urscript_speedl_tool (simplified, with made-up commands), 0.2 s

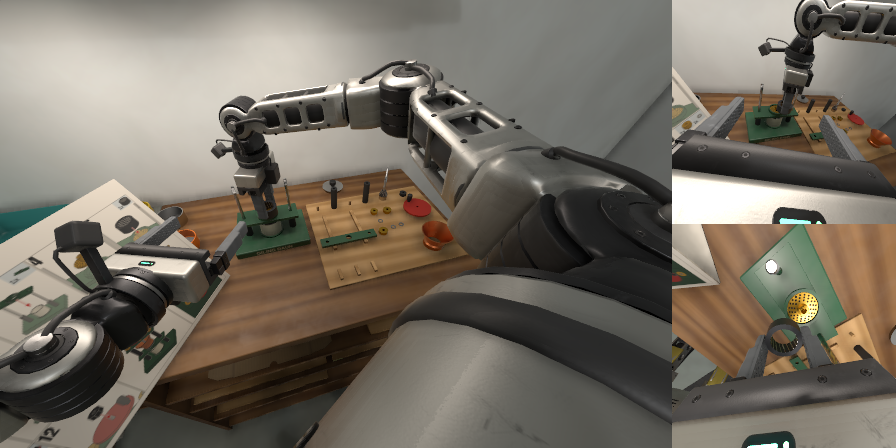R -170 360 435, 0 100 0, 11 0 99, 46. L -208 260 260, 10 17 98, 99 0 -10, 106. Base. Head -44 44. Camera 501, 0 69 72, 100 0 0

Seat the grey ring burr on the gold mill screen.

right: speedl(in_tool([0.062, 0.085, 0.020, 0.00, -0.01, -0.13]), a=5)
right: rq_move(171)
left: speedl(in_tool([0.000, 0.000, 0.000, 0.00, 0.00, 0.00]), a=5)
left: rq_move(10)
set_base([0.000, 0.000, 0.00])
set_head([0.00, 0.00])
